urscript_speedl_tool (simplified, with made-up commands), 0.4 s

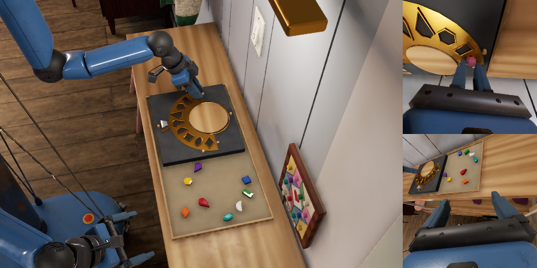R -149 992 446, 64 58 51, 44 28 -85, 94. L -12 1048 961, 46 89 -1, 2 0 100, 21. Base. Camera 1981, 0 80 60, 100 0 0

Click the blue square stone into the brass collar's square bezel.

right: speedl(in_tool([0.000, 0.000, 0.000, 0.00, 0.00, 0.00]), a=5)
right: rq_move(0)
left: speedl(in_tool([-0.007, -0.003, -0.011, 0.00, 0.00, 0.00]), a=5)
left: rq_move(158)
set_base([0.000, 0.000, 0.000])
